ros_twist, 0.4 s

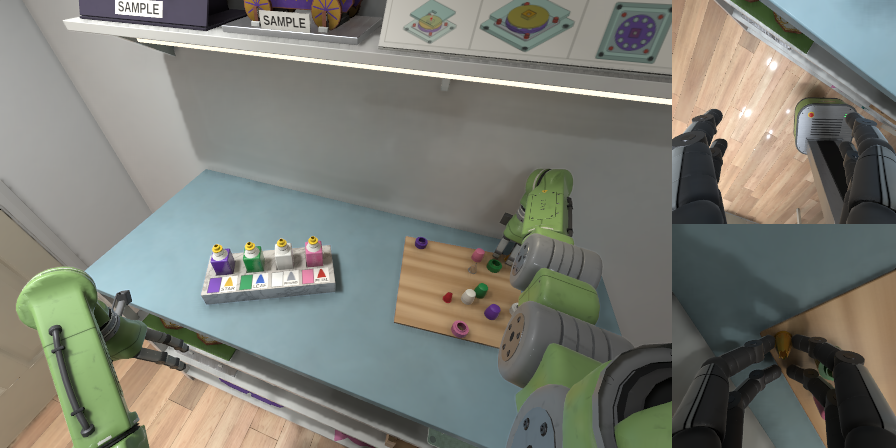R 559 -595 22, 0 0 -100, -66 76 0, 15, tips 19 -16 146, 18 15 146, -18 10 145, -18 -11 145. L 395 332 74, 0 0 -100, 0 -100 0, 126, tips 18 74 147, 18 -74 147, -18 -74 147, -18 74 147. Base. Head -10 45. Camera 114 -16 690, 70 -12 -71, -17 -99 0

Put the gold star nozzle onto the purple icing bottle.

right_twist: {linear: {x: -0.004, y: 0.019, z: 0.069}, angular: {x: -0.01, y: 0.01, z: 0.02}}
right_gripper: {position: 0.000}
right_thumb: {thumb_x: 0.000, thumb_y: 0.000, thumb_z: 0.000}
right_index: {index_x: 0.000, index_y: 0.000, index_z: 0.000}
right_middle: {middle_x: 0.000, middle_y: 0.000, middle_z: 0.000}
right_ring: {ring_x: 0.000, ring_y: 0.002, ring_z: 0.000}
left_twist: {linear: {x: 0.000, y: 0.000, z: 0.000}, angular: {x: 0.00, y: 0.00, z: 0.00}}
left_gripper: {position: 0.126}
left_thumb: {thumb_x: 0.000, thumb_y: 0.000, thumb_z: 0.000}
left_index: {index_x: 0.000, index_y: 0.000, index_z: 0.000}
left_middle: {middle_x: 0.000, middle_y: 0.000, middle_z: 0.000}
left_ring: {ring_x: 0.000, ring_y: 0.000, ring_z: 0.000}
cmd_vel: {linear: {x: 0.000, y: 0.000}, angular: {z: 0.000}}
head: {pan: 0.00, tilt: 0.00}
